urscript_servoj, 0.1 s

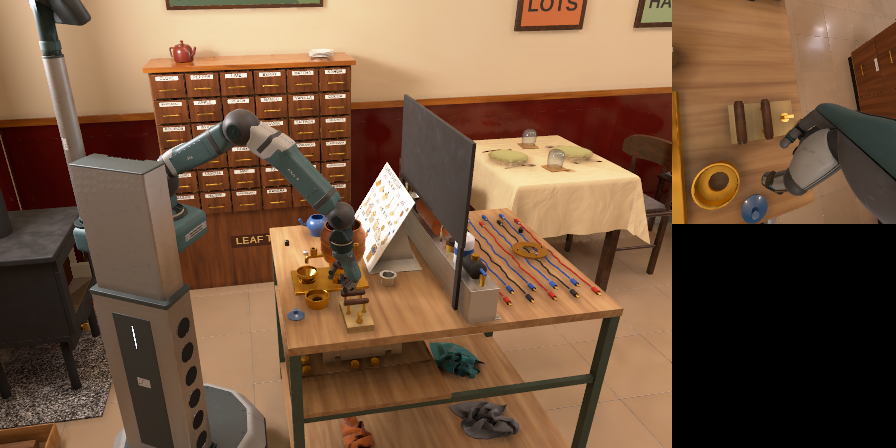R joints 88 51 84 43 21, 109 -544 132, 20 54 -82, -26 -77 -58, 26, tips 15 19 125, 15 75 125, 6 44 74. Torso joints 703. Base. Camera -1167 -1005 974, 85 31 -43, 34 -94 -1
servoj([1.5287, 0.8868, 1.4693, 0.7530, 0.3729])
rq_move(187)
set_thumb([0.015, 0.019, 0.125])
set_index([0.015, 0.075, 0.125])
set_middle([0.006, 0.044, 0.074])
set_torso([0.703])
set_base([0.000, 0.000, 0.0000])

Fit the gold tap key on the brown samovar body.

servoj([1.5622, 0.9677, 1.3546, 0.7984, 0.6100])
set_thumb([0.015, 0.018, 0.125])
set_index([0.016, 0.075, 0.126])
set_middle([0.006, 0.044, 0.075])
set_base([0.000, 0.000, 0.0001])
